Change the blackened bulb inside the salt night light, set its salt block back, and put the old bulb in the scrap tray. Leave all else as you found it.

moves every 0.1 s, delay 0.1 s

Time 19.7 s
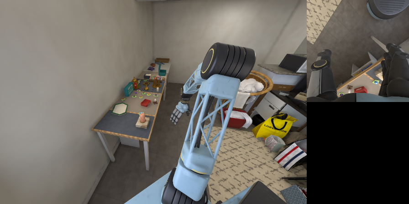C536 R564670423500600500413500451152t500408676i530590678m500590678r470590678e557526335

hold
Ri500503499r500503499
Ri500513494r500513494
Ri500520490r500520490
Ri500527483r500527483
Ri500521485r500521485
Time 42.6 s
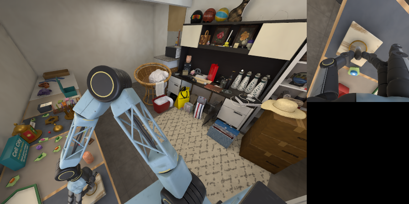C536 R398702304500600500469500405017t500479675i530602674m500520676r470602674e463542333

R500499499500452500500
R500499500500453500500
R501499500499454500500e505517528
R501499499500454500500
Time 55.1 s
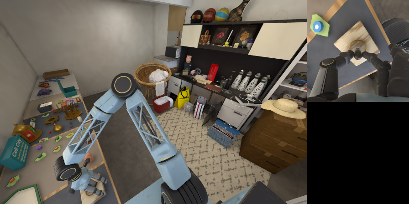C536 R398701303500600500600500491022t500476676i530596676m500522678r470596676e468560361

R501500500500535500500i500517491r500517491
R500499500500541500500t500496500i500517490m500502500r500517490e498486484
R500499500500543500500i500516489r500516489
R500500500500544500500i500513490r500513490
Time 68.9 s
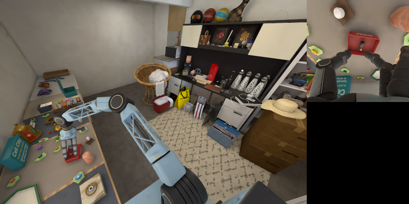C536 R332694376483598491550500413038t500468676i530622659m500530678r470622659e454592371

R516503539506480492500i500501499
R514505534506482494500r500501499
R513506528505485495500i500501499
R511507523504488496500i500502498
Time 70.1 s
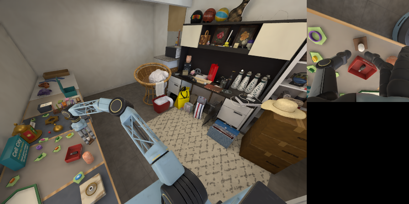C536 R342698399500600500580500440038t500468676i530622659m500530678r470624657e452601372

R505508497t500504499m500495499r500499501
R509516495t500501500m500499500r500501500
R508521496i500504496
R504523498
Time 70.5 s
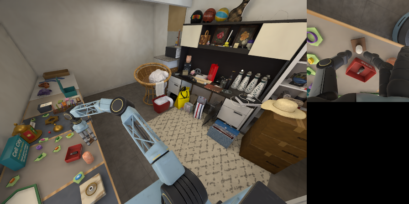C536 R345702398500600500580500440034t500470676i530622660m500527678r470625657e453601374

R501520499
R500514499
R500507499
hold
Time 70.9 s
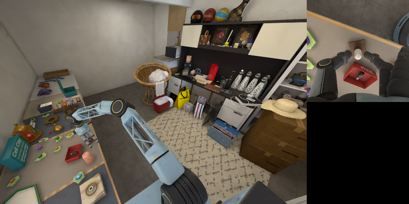C536 R345710397500600500580500440035t500470676i530622660m500528678r470624658e453604374

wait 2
Rt500504500i500503497m500497500
Rt500507500m500493500
Rt500510500m500490500
Rt500511500m500489500
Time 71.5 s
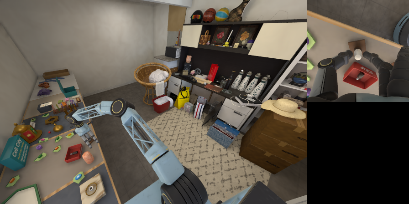C536 R345710397500600500580500440026t500474676i530621660m500524678r470624658e453604374

Rt500502499m500497499
Rt500506497i500501499m500490495r500498501
Rt500510495i500497502m500481491r500494505
Rt500513494i500494505m500479491r500492507
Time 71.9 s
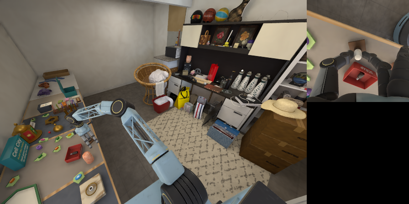C536 R345710397500600500580500440019t500478676i530620661m500520678r470621660e453604374

R501494500t500514495i500494505m500479492r500493505
R500485500i500495503r500494504e504495501
R500475500i500496503r500495504
R500467500i500496503r500492505
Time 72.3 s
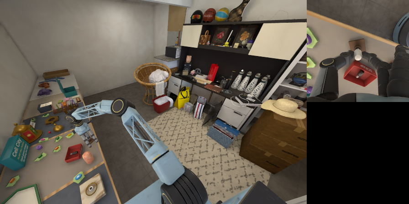C536 R345706397500600500580500440018t500478675i530610668m500520677r470611668e453603375

R502458498i500495503
R505452493i500498501r500496502
R512459480500497500500r500496502
R521476463500492500500i500497501r500496502e523467502
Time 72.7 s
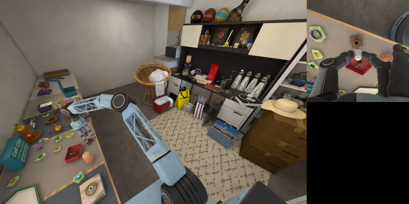C536 R347688395500600500580501440018t500479675i530607671m500520677r470604672e456593373

R528491452499489500500
R530497449499489499500i500495503r500496502
R530499448499489499500i500494503
R530500447499489499500e519477497
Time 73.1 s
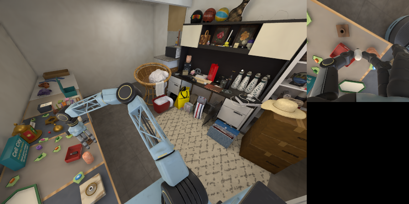C536 R358684374500600501589501454018t500479675i530602673m500520677r470599675e467578373

R531500448499488500500r500498501e517480497
R530500448499488500500i500496501r500498501e515481496
R529499447499489499500e512481494
R530500448499489499500e509483492
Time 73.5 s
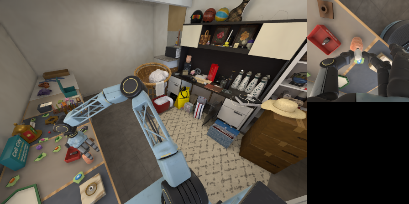C536 R371684351499600501595501469018t500479675i530596676m500520677r470597676e475568371

R530501448499488499500e508484492
R530501448499488499500e506485491
R528505449499489499500e502488491
R527511453499490500500e497493492
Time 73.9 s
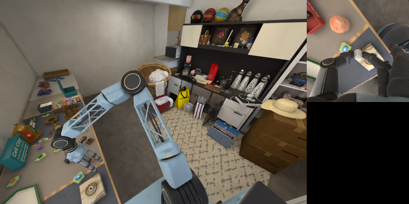C536 R384684329500600501599500486018t500479675i530595676m500520677r470597676e478559366

R524515459499491500500e494497494
R520517465499492499500e490501495
R516516470499493499500e489503496
R513514476499495500500
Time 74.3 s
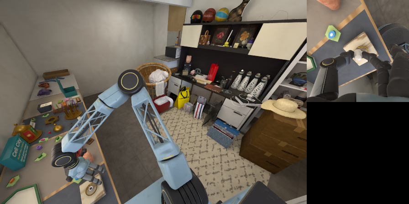C536 R394691311500600501600500499018t500479675i530595676m500520677r470597676e476557363

R511511482499496500500
R508508487500497500500
R505505492
hold
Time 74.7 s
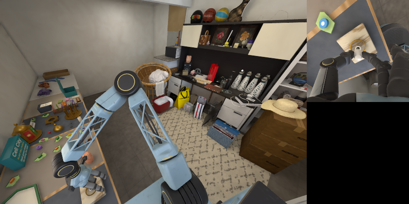C536 R398696304500600500600500505018t500479675i530595676m500520677r470597676e472558361

hold
hold
R500500500
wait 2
R500500501
hold
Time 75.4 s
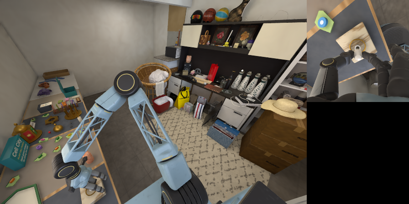C536 R398696304500600500600500505018t500479675i530595676m500520677r470597676e472558361

R500501500
hold
hold
hold
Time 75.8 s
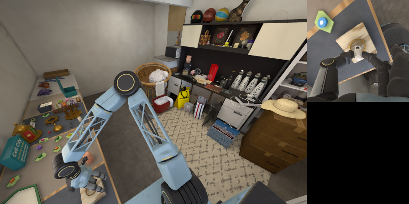C536 R398696304500600500600500505018t500479675i530595676m500520677r470597676e472558361

R501499498
R502500497
R502502498
R501503499
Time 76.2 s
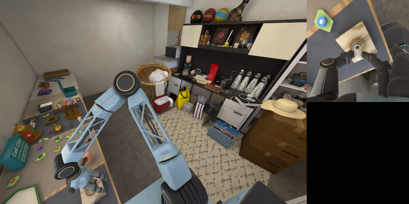C536 R398696303500600500600500505018t500479675i530595676m500520677r470597676e471558361

R501504500
R501505500
R500505500
R500504500
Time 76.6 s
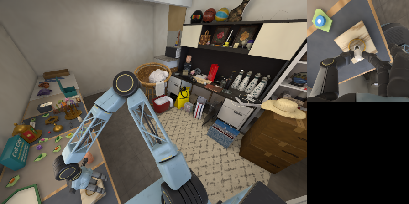C536 R399698303500600500600500505018t500479675i530595676m500520677r470597676e470558360

R500504500
R501504500
R500503500
hold
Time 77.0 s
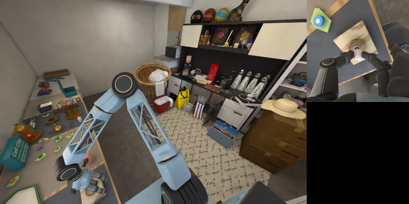C536 R399700303500600500600500505018t500479675i530595676m500520677r470597676e469559361

hold
Rt500510497m500484494r500499500
Rt500503499m500494498
Rt500499500m500501500r500501500
Rr500501500
Rt500499500
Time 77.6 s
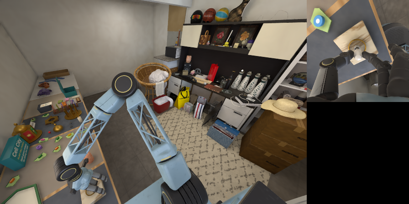C536 R399700303500600500600500505021t500477676i530595676m500521678r470597676e469559361

Rm500500499
Rt500497500i500502499m500503500r500502499
Rt500495500i500511495m500505500r500510494
Rt500495500i500516491r500516491
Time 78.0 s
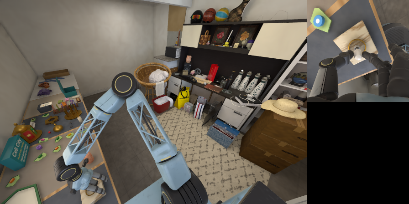C536 R399700303500600500600500505025t500475676i530596675m500523678r470598675e469559361

Ri500516490r500516490
Ri500515490r500513490
R499501502i500511493r500510491
R498501503i500508494r500511490
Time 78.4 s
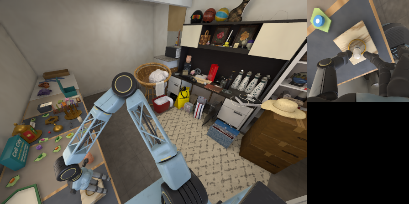C536 R399700303500600500600500505032t500471676i530616663m500527678r470614666e469559361

R498501503i500506495r500511491
hold
R500500500r500505496
Rr500503497
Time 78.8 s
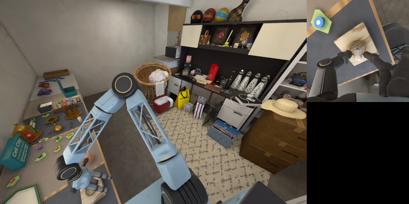C536 R398701304500600500600500505032t500471676i530624658m500527678r470623659e469560361

Rt500501500m500499500
Rt500505500m500496500r500501499
Rt500508500m500492500
Rt500511500m500490500
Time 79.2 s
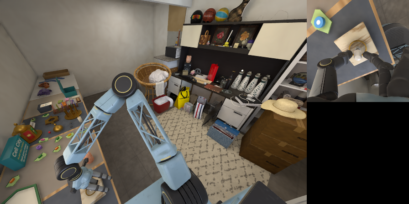C536 R398701304500600500600500505028t500473676i530624657m500524678r470625657e469560361

Rt500505500m500496500
Rt500503499i500498501m500495498r500498502
Rt500508496i500493505m500486494r500494505
Rt500513494i500493506m500479491r500493506
R500500500500501500500i500492506m500480492r500492506
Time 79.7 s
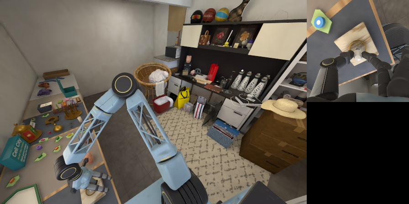C536 R398701304500600500600500505019t500478676i530621659m500520678r470623659e469560361

R500499500500512500500t500514495i500492506m500479492r500492506
R501499500500525500500i500492505r500492506e499492492
R501499500500535500500i500492505r500492505
R500499500500542500500i500492505r500492505
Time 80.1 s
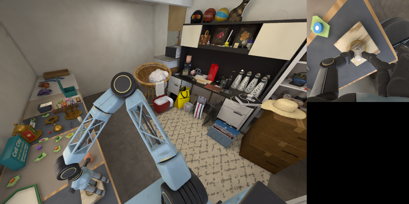C536 R398701304500600500599500486018t500478675i530612667m500519677r470613666e469558359

R500500500500545500500i500492505r500492505
R500499500500545500500i500492504r500492505
R500499500500545500500i500492504r500493504
R500500500500545499500i500493504
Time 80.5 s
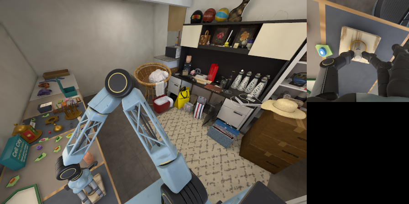C536 R398701304500600500570500428018t500479675i530602673m500520678r470603673e467551350

R500500500500546499500e496487478
R499499500501547500500r500498501
R499500500501548500500
R499500501501548500500
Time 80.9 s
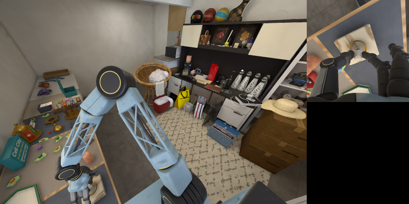C536 R398701303500600500507500400018t500479675i530595676m500520678r470599675e465544340

R500500501500549500500e496489477
R499500501500549500500
R499500501501549500500
R500500501501550500500
